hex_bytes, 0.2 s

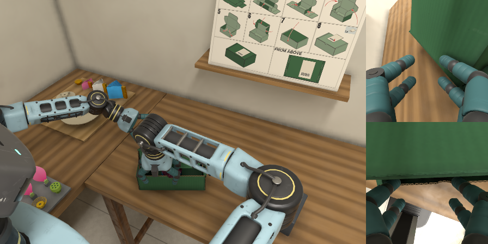R -86 655 506, 1 98 17, 100 0 -6, 71, tips 18 -45 131, 19 43 131, -19 43 131, -19 -43 131. L -116 645 678, 84 53 -15, -49 59 -64, 34, tips 18 25 131, 19 -25 131, -19 -25 131, -19 25 131. Base. Camera 1509, -2 66 75, 100 3 0

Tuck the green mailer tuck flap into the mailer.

8178037E17FD7F98074F67FD7977FE8008B68018008B08008007518018028028057F47F1840AF68008008008008008008008008008007FD80F800800800
